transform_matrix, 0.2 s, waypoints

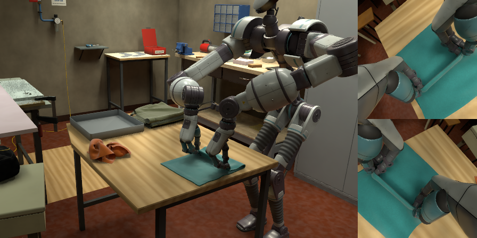R 651 101 763, -48 -15 -87, 83 25 -50, 0, tips 23 51 152, 30 70 154, 6 66 153. L 631 277 761, -50 2 -87, -87 5 50, 0, tips 22 -54 152, 34 -68 156, 6 -59 152. Base. Camera 1522 1250 1372, -53 -79 -31, -83 55 3
right matrix: -0.289 0.829 -0.478 0.651 0.957 0.248 -0.148 0.101 -0.004 -0.501 -0.866 0.763; gripper: 0.000; thumb: 0.023 0.051 0.152; index: 0.030 0.070 0.154; middle: 0.006 0.066 0.153
left matrix: -0.050 -0.867 -0.495 0.631 -0.999 0.048 0.017 0.277 0.009 0.495 -0.869 0.761; gripper: 0.000; thumb: 0.022 -0.054 0.152; index: 0.034 -0.068 0.156; middle: 0.006 -0.059 0.152
base: 0.000 0.000 0.000

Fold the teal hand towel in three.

right matrix: -0.290 0.829 -0.477 0.651 0.957 0.249 -0.150 0.099 -0.005 -0.500 -0.866 0.764; thumb: 0.022 0.050 0.151; index: 0.029 0.069 0.154; middle: 0.006 0.070 0.154
left matrix: -0.051 -0.869 -0.492 0.631 -0.999 0.047 0.020 0.278 0.005 0.492 -0.871 0.762; thumb: 0.022 -0.054 0.151; index: 0.031 -0.064 0.153; middle: 0.006 -0.066 0.154
